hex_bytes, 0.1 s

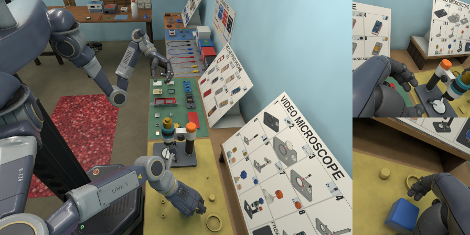R 43 681 258, 2 100 5, 93 0 -38, 66, tips 15 6 125, 23 87 125, 6 88 126, -10 40 66, -22 39 59. L -65 487 722, -6 57 -82, -100 1 7, 30, tips 15 -24 124, 24 -69 125, 6 -69 125, -10 -40 66, -22 -39 60. Base. Camera 739, 0 71 71, 100 -1 0

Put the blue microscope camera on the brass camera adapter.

8047FF8398008008004F0800800800800800800800800800800800800800800800800800800800800800AF6800800800800800800800800800800800800800800800800800800
